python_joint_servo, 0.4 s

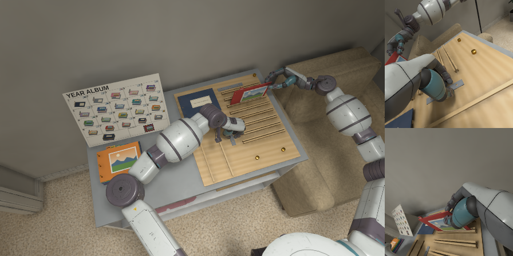R joints 106 55 -61 73 139 -47 12, 927 -292 143, -7 95 -31, 100 7 1, 12, tips 21 42 154, 30 74 154, 6 75 154. L joints 125 33 -86 96 105 -59 -28, 741 -57 28, 0 -1 -100, -4 100 -1, 13, tips 22 -42 153, 30 -75 154, 6 -75 154. Torso joints 240. Base. Camera 320 239 1080, 43 -9 -90, -22 -98 0
right.servo_j([1.852, 0.963, -1.063, 1.268, 2.426, -0.812, 0.201])
right.gripper.move(0.012)
right.move_thumb(0.021, 0.042, 0.154)
right.move_index(0.030, 0.074, 0.154)
right.move_middle(0.006, 0.075, 0.154)
left.servo_j([2.184, 0.571, -1.495, 1.683, 1.829, -1.031, -0.494])
left.gripper.move(0.013)
left.move_thumb(0.022, -0.042, 0.153)
left.move_index(0.030, -0.075, 0.154)
left.move_middle(0.006, -0.075, 0.154)
torso.move(0.240)
base.move(0.000, 0.000, 0.000)

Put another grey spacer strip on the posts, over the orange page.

right.gripper.move(0.000)
right.move_thumb(0.021, 0.051, 0.153)
right.move_index(0.030, 0.068, 0.155)
right.move_middle(0.006, 0.067, 0.155)
left.servo_j([2.183, 0.572, -1.495, 1.683, 1.829, -1.030, -0.495])
left.gripper.move(0.002)
left.move_thumb(0.022, -0.047, 0.153)
left.move_index(0.030, -0.069, 0.154)
left.move_middle(0.006, -0.067, 0.154)
